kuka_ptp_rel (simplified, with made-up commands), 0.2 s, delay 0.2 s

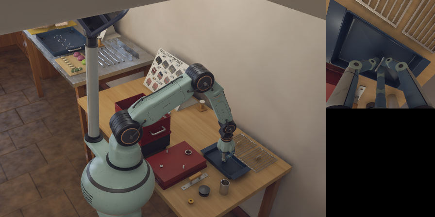R joints 13 52 98 10 18 68, 525 -115 47, 14 0 -99, 0 -100 0, 0, tips 0 -11 145, 5 3 145, -5 3 145. Torso joints 311. Base. Camera -533 -972 1301, 48 66 -58, 81 -58 2

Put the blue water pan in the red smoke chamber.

PTP_REL {A1 0.02, A2 -1.68, A3 0.69, A4 -0.46, A5 0.96, A6 0.47}
GRIP(31.4)
